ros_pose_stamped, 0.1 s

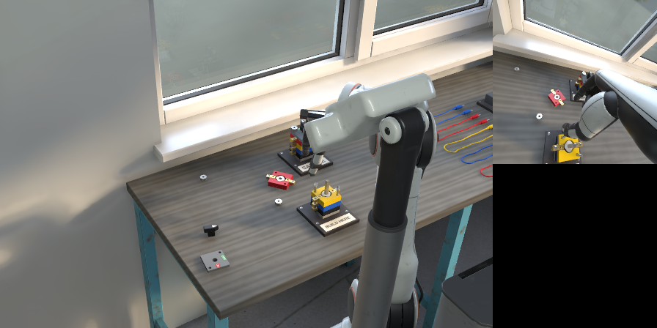R 596 -204 141, 7 18 -98, 92 -40 -1, 45, tips 21 20 177, 21 112 178, 9 62 105, -14 57 94, -30 56 84. Base. Camera -514 641 1128, 70 -41 -59, -50 -86 0
pose: {position: {x: 0.5965, y: -0.2045, z: 0.1410}, orientation: {x: -0.832, y: -0.547, z: -0.077, w: 0.055}}
gripper: {position: 0.0453}
thumb: {thumb_x: 0.0213, thumb_y: 0.0204, thumb_z: 0.1768}
index: {index_x: 0.0209, index_y: 0.1119, index_z: 0.1781}
middle: {middle_x: 0.0092, middle_y: 0.0621, middle_z: 0.1049}
ring: {ring_x: -0.0138, ring_y: 0.0570, ring_z: 0.0938}
little: {little_x: -0.0301, little_y: 0.0558, little_z: 0.0842}
base: {forward: 0.0000, left: 0.0000, turn_left: 0.000}

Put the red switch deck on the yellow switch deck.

pose: {position: {x: 0.6192, y: -0.2016, z: 0.1238}, orientation: {x: -0.866, y: -0.492, z: -0.082, w: 0.042}}
gripper: {position: 0.0449}
thumb: {thumb_x: 0.0214, thumb_y: 0.0205, thumb_z: 0.1768}
index: {index_x: 0.0209, index_y: 0.1120, index_z: 0.1781}
middle: {middle_x: 0.0092, middle_y: 0.0620, middle_z: 0.1045}
ring: {ring_x: -0.0138, ring_y: 0.0571, ring_z: 0.0935}
little: {little_x: -0.0298, little_y: 0.0560, little_z: 0.0838}
base: {forward: 0.0000, left: 0.0001, turn_left: 0.000}
